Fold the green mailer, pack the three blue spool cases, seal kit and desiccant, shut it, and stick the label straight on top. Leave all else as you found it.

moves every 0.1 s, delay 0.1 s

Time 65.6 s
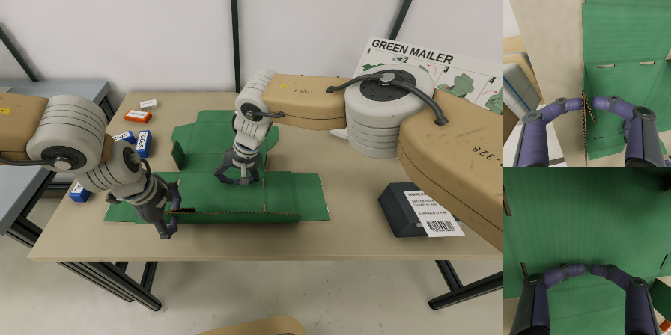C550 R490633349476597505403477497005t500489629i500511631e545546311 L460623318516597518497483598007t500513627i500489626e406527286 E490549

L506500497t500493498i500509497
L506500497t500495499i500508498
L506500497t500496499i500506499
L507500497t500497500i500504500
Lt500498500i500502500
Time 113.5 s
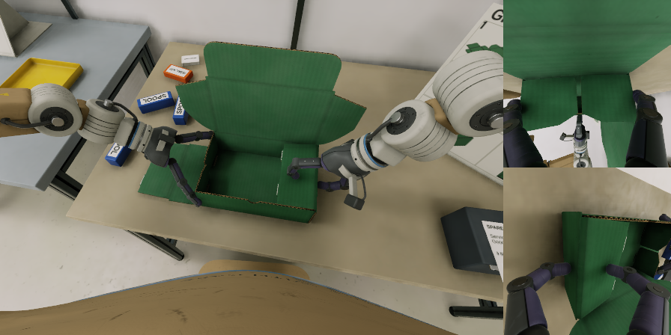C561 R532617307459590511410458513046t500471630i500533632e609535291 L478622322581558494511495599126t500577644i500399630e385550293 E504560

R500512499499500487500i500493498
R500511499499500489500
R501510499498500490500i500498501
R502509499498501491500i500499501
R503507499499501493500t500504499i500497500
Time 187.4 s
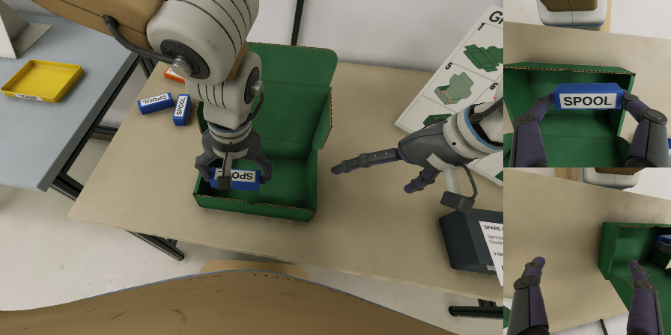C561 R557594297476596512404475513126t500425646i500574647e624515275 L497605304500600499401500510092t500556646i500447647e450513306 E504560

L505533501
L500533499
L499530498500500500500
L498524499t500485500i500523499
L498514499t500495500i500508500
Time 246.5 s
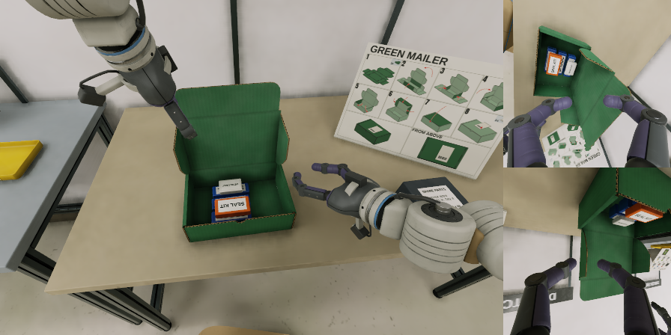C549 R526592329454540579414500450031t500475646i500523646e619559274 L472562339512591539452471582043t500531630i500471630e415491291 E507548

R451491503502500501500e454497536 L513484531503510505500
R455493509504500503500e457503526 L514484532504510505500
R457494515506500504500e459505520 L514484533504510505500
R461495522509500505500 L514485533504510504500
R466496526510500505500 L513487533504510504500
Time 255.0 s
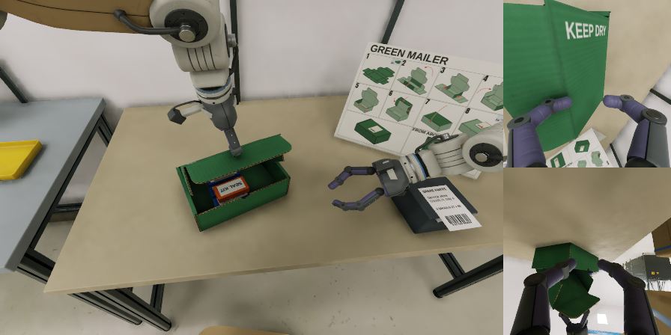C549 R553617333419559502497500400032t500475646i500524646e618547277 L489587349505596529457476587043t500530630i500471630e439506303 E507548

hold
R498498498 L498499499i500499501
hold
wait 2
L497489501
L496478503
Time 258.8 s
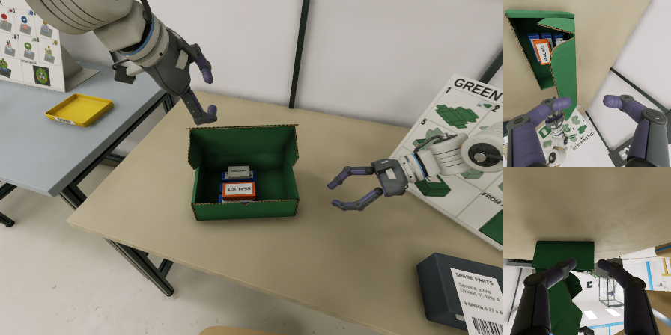C549 R552617333419559502497500400032t500475646i500524646e619547280 L484558346537578551485451586044t500530630i500470631e408496291 E506548

B509470542
R499498498 B506480528
B503490515
hold
hold
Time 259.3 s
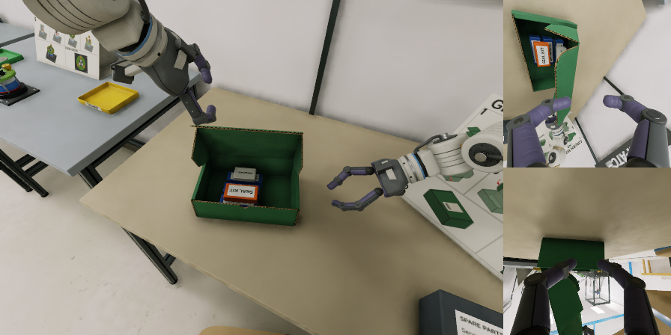C549 R552617332419559502497500400032t500475646i500524646e618547277 L484558345537578551485451586044t500530630i500470631e406496292 E506548

hold
hold
Rt500499501i500502501 L500499499
R499498499t500484503i500517503
Rt500458500i500544500
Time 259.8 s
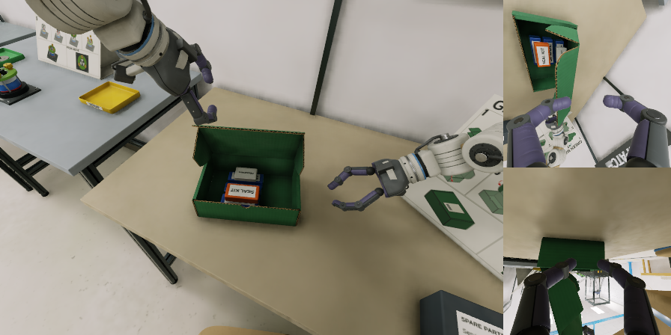C549 R553617332419559502497500400034t500474647i500525647e619547277 L484558345537578551485451586044t500530630i500470631e407496292 E507548

Rt500438488i500565488
Rt500444480i500559481
Rt500466482i500538481
Rt500485489
Rt500493494i500507494
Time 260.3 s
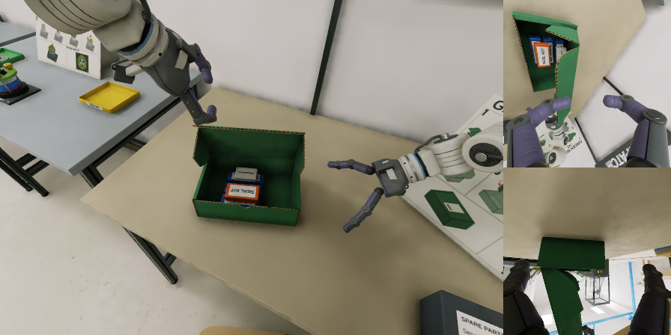C549 R552616333419559502497500400126t500405632i500598632e619547277 L484558345537578551485451586044t500530630i500470631e407496292 E507548

Rt500497496
R494500501500501500500t500499498 L501499498501502499500
R479505510500503500500 L505500494504506497500
R466510517500505500500 L508501489506511494500
R463512517500506500500 L509501488507513493500
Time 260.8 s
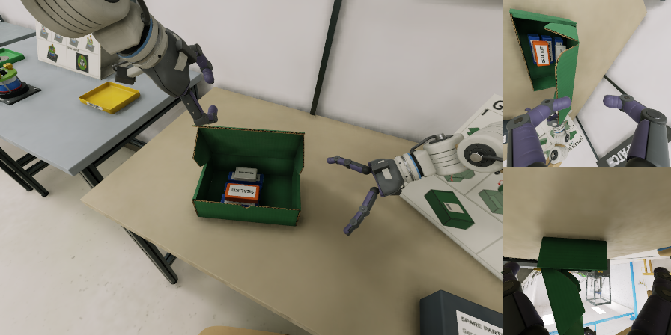C549 R547618336419558504495500400126t500399626i500602628e614550280 L486559344542575551489448585044t500530630i500470631e403499293 E507548

R468511513500505499500 L509501488508513493500
R474510508 L511501488508513493500
R479510504501502500500 L511501488507513493500
R481510502 L511501488507513493500
R484509501 L512503488508513493500
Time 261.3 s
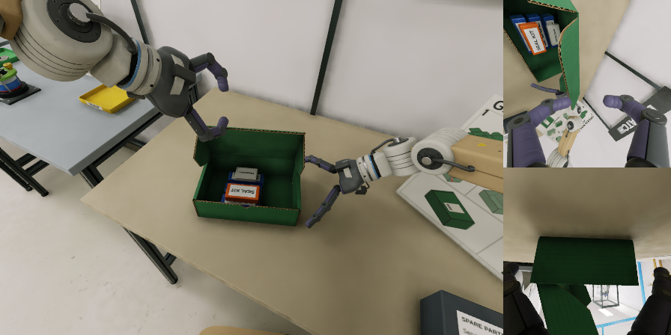C549 R533625341420559509489500401126t500398626i500602628e605556285 L492560338562562548502438578044t500530630i500470631e395508293 E507548

R491503500 L513507489510511494500
R498500499 L513512490511509495500
L515519490512506496500
L513520492512503497500e502526511
L507512495507501498500e503516507
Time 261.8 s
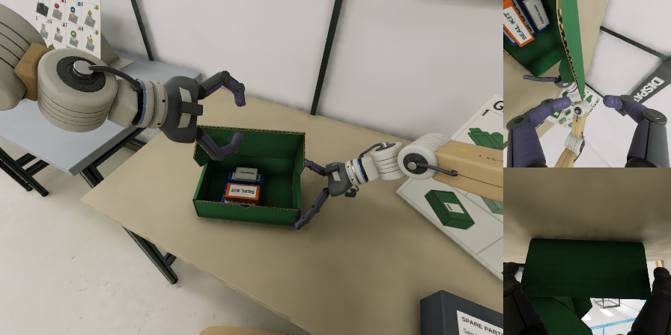C549 R529627342420559509489500401126t500398626i500602628e603557285 L500566333575547547508424564044t500530630i500470631e393521298 E507548

hold
hold
hold
L501499499
hold
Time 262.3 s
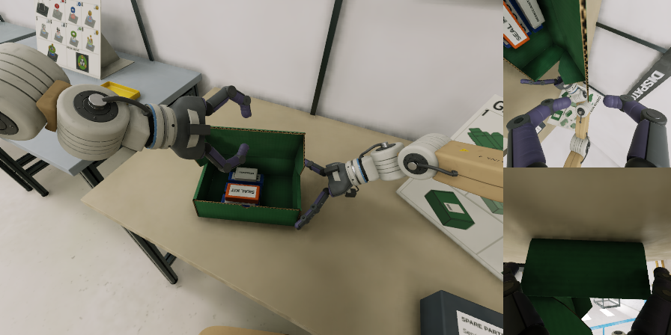C549 R529627342420559509489500401126t500398626i500602628e603557285 L501569333575544549507421561044t500530630i500470631e393522298 E507548

R501499499
hold
hold
Rt500502502i500497502
Rt500505504i500494504
Ri500494504
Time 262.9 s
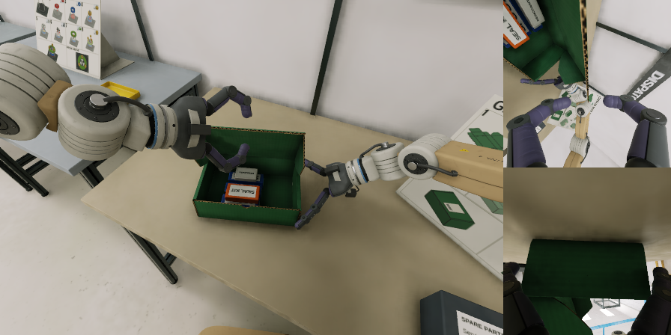C549 R530627342420559509489500401126t500400628i500599630e603558285 L501569333575544548507421561044t500530630i500470631e393522298 E507548

Rt500505504i500494503
Rt500505505i500494503
Rt500505504i500495503
Rt500505504i500498501
Rt500502502i500497502
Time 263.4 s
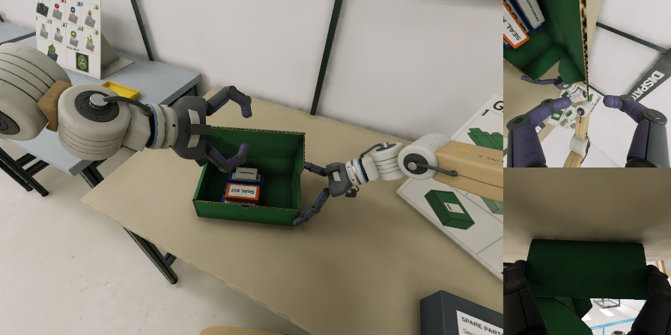C549 R530627342420559509488500401126t500407634i500593634e603558285 L501569333575544548507421561044t500530630i500470631e393522298 E507548

Rt500506504i500490506
Rt500510505i500483509
Rt500512506i500480510
Rt500512506i500480509
Ri500480509
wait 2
L505502502t500490500i500508500
L510505506t500487500i500512500
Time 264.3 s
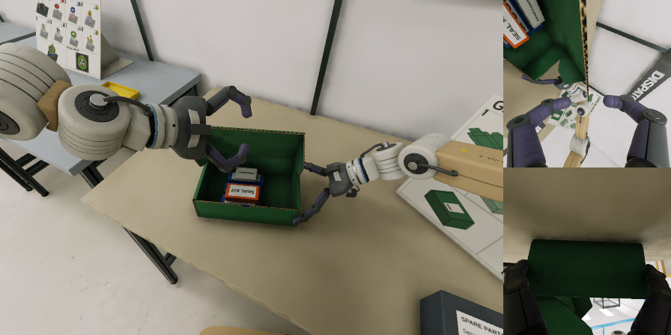C549 R530627342420559509489500401126t500409635i500590636e603557285 L501569333575544549507421561043t500530630i500470631e394523299 E507548

L513506508500501500500t500492500i500509500
L513505508t500500499i500503498
L513506507t500502500i500504500
L512505506t500500501
L507503503t500497500
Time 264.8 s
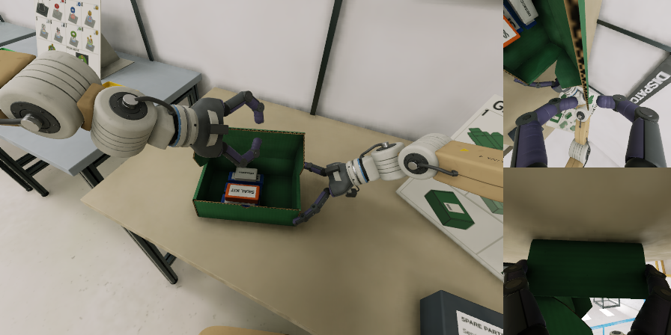C549 R530627342420559509489500401126t500409635i500590636e603557285 L508573338576544548507421561024t500521630i500481630e401526303 E507548

L502500500t500498499i500503499
Lt500494497i500508496
Lt500500499i500502500
Lt500498499i500504498
Lt500497502i500502502
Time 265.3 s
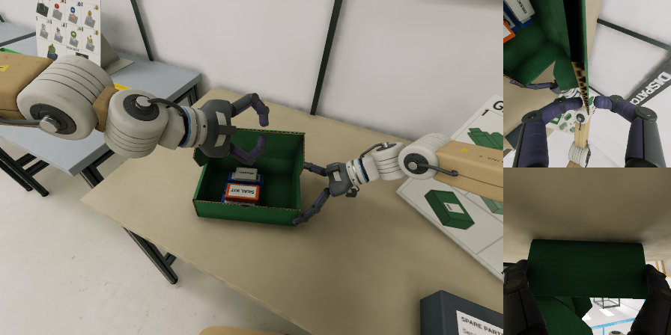C549 R530627342419559509489500401126t500409635i500590636e603557285 L509573338576544548507421561014t500517628i500487629e401526304 E507548

Li500503502
Lt500496501i500503502
Lt500496500i500504500
Lt500496500i500505500
Lt500496500i500505500
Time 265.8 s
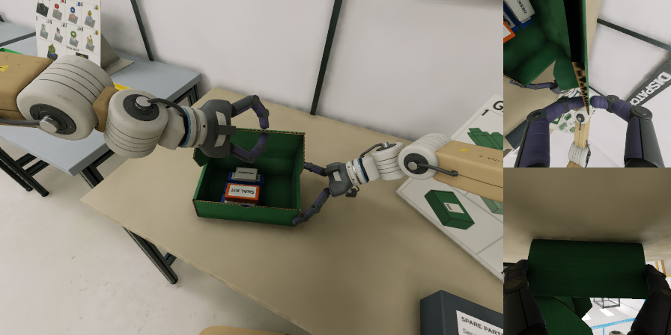C549 R530627342419559509489500401126t500409635i500590636e603557285 L509573338576544548507421561002t500511630i500492630e401526304 E507548

Lt500496500i500504500
Lt500499499i500503498
Lt500496496i500508494
Lt500493494i500513490
hold
Lt500492495i500513492
L499498499
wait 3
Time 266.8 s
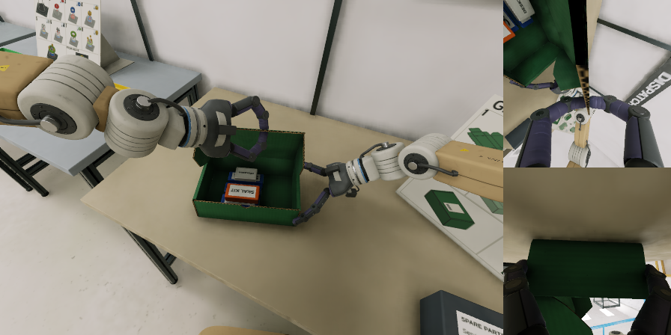C549 R530627342419559509489500401126t500409635i500590636e603557285 L510573339576544548507421561000t500509629i500494630e401526304 E507548

hold
L499497499
hold
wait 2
L499501497507501499500
L499505495514501498500
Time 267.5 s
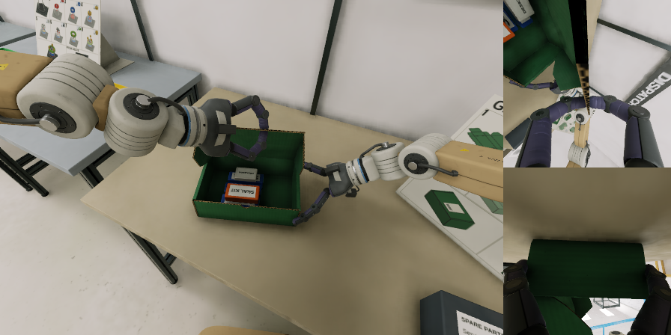C549 R530627342419559509489500401126t500409635i500590636e603557285 L509573338576542549507419559000t500509629i500494630e401527304 E507548

L499507495516500498500
L500507496516499498500e497533500
L500509496516500498500e497538499
L499509496516500498500e498542497
L499510497516500498500
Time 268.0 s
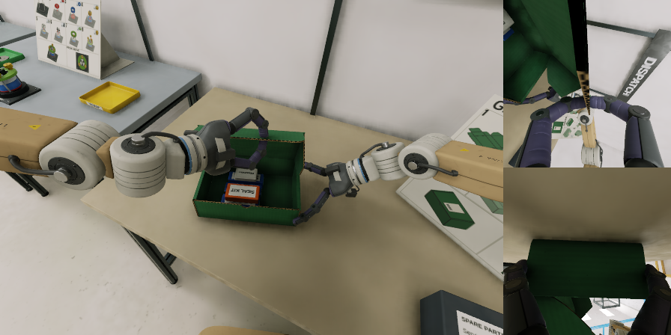C549 R530627342420559509489500401126t500409635i500590636e603557285 L510577337578525558505406534000t500509629i500495630e399545303 E507548

L499510499515499497500
L500511500515499497500
L499511500516499498500
L499511500516500498500
L499512502516500498500
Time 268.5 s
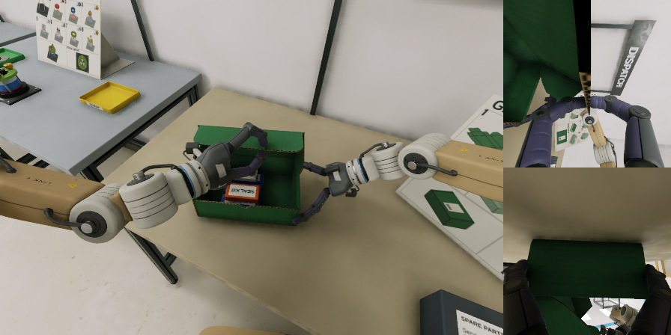C548 R530627342419559509489500401126t500409635i500590636e603557286 L509581337578505562501400507000t500510629i500495630e400564300 E507548

L500512503515499498500
L500511503515499498500
L500511502515500498500
L500511503514500498500e512515497
L500510504513500498500
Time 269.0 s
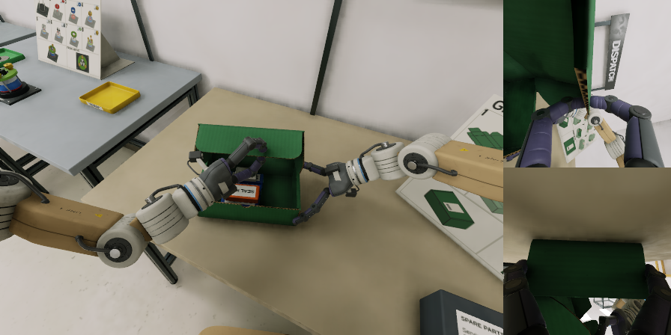C548 R530627342420559509489500401126t500409635i500590636e603558286 L510585338578485561497402480000t500510630i500495630e405575297 E507548

L500510505514500498500
L500510506514500498500
L500509505513500498500
L500506503508500499500
hold
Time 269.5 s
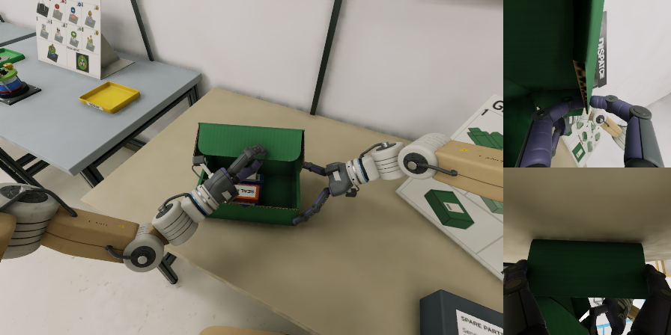C548 R530627342419559509489500401126t500409635i500590636e603557286 L510588341577469555494409458000t500511630i500495630e411581295 E507548

hold
L499500497493499502500
L499497494486499503500
L499495493482500503500
L499494494482500502500
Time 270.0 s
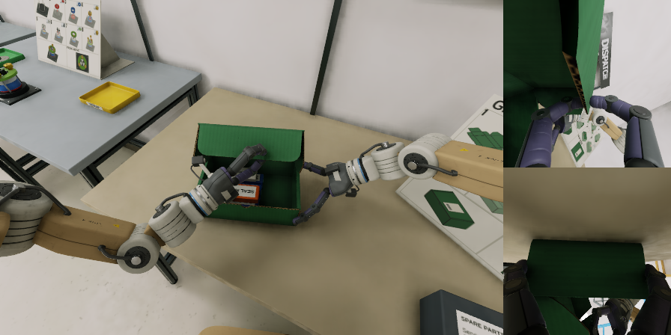C548 R530627342419559509489500401126t500409635i500590636e603558286 L510587339577480560497404472000t500511630i500495631e407578296 E507548

L499494494482500502500
L499492494482500503500e490478508
L499490495482500503500
L499490496483500503500t500493496i500509494
L499491497485500502500t500498499i500503498
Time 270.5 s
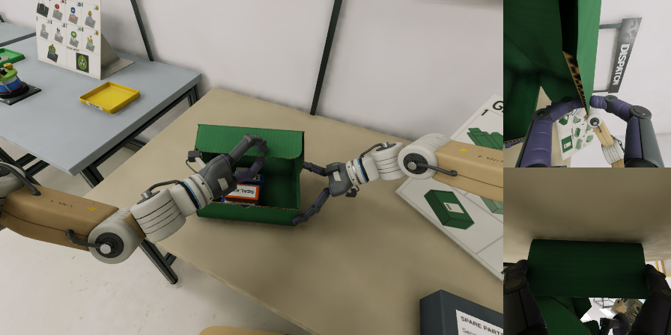C549 R530627342419559509489500401126t500409635i500590636e603558286 L509583337577502563501400503000t500511630i500495631e402568299 E507548

L499491498487501501500t500501500i500499500
L500493498490501501500t500504500i500497500
L500494498493500501500t500506500i500495500
L499495498495500501500t500517501i500481500
L499495499496500501500t500523500i500477500
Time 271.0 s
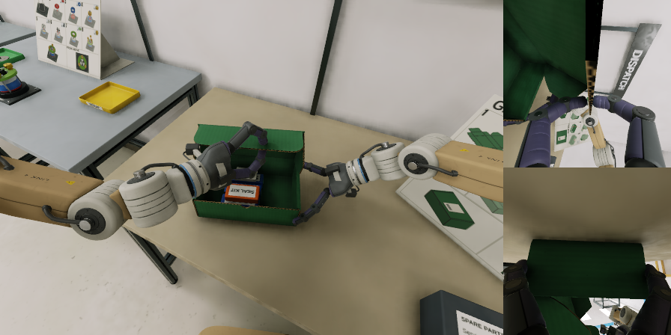C549 R530627342419559509489500401126t500409635i500590636e603558285 L509581337577514562503402519014t500519630i500488631e399559301 E507548

L500495499496501501500t500516500i500482500
L498495497495500501500t500503499
L486489488492500502500
L476483480488500503500t500496500e476458493
L478482480486498504500e485441497
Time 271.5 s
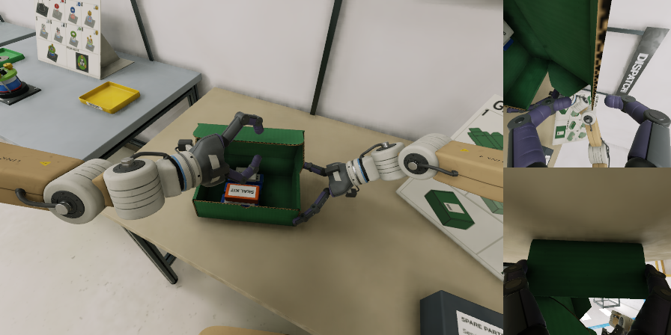C549 R530627342419559509489500401126t500409635i500590636e603557285 L504576333577524559505405532044t500531630i500470631e393547300 E507548

L486484486485497506500
L494484494485496509500
L497485500484494511500
L499485502484493511500
L499485502484493511500
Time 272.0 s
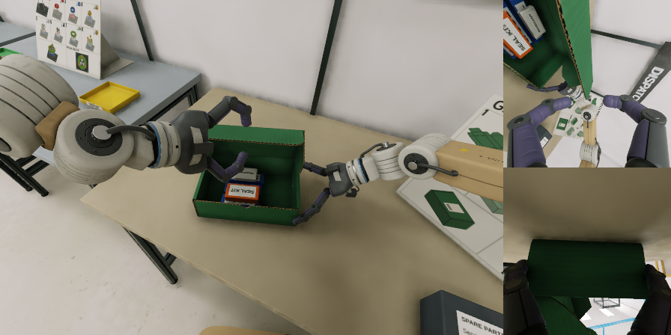C549 R530627342419558509489500401126t500409635i500590636e603557285 L500569330567549555513418556043t500530630i500470631e402509298 E507548

L499486502484493512500
L500488503484493511500
L501493505484494510500
L500498509484494510500
L500502512484494510500
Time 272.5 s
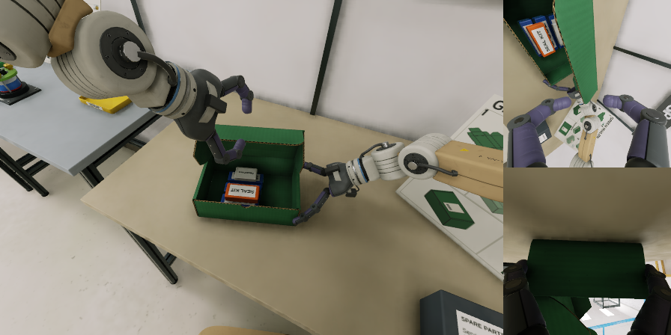C549 R530627342419559509489500401126t500409635i500590636e603557285 L500566333549575544518442579043t500530630i500470631e414494293 E507548

L501505513485494510500
L501507514485495510500e531499506
L500508514485495509500e534501506
L499508514485494509500e536505507
L500508514485494510500
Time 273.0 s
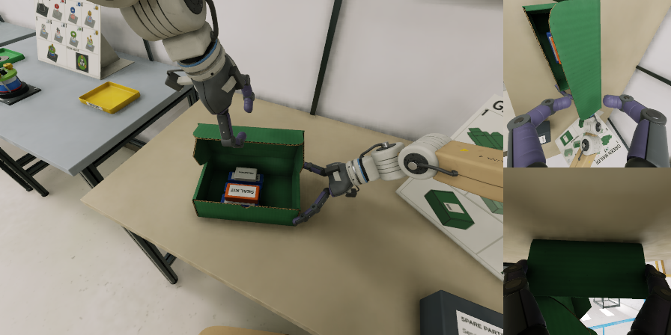C549 R530627342419559509489500401126t500409635i500590636e603557285 L500570340531592524517470594043t500530630i500470631e430494296 E507548

L500507514485494510500
L500507513486494508500
L500503508492496505500
L499500502498499502500
hold
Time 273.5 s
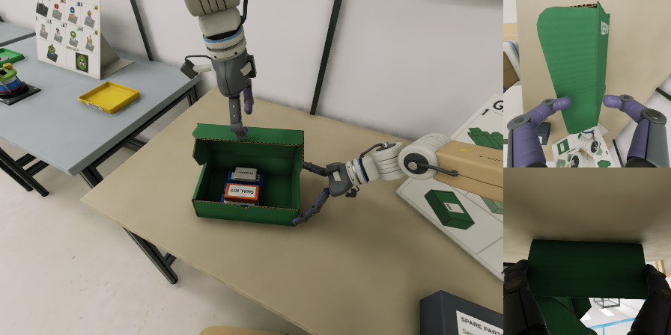C549 R529627342419559509489500401126t500409635i500590636e603557285 L500574345518598507512491599043t500530630i500470631e447498297 E507548

hold
L499504499496499500500
L499510498492499500500
L498514493
L497513488501500500500
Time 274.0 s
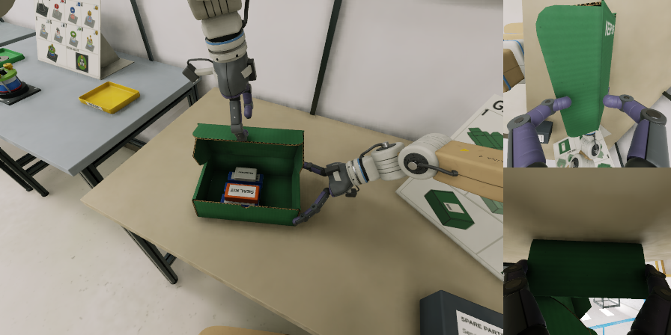C549 R529627342419558509489500401126t500409635i500590636e603557285 L499577344518598500512498599043t500530630i500470631e449501298 E507548

L496513484506500499500
L496512483509500499500
L497513483510500499500
L498512485509500498500
L498511487509500498500
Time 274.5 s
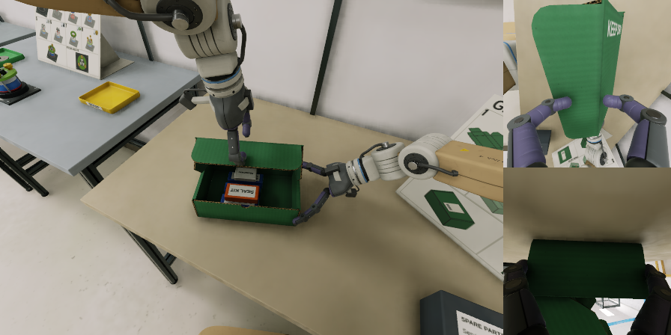C549 R530627342419559509489500401126t500409635i500590636e603557285 L499585337519597515511483598043t500530630i500471630e438501300 E507548

L497510489510500499500
L498508492512500499500
L499506494513500498500
L499504495513500498500
L499503497513500498500i500499501
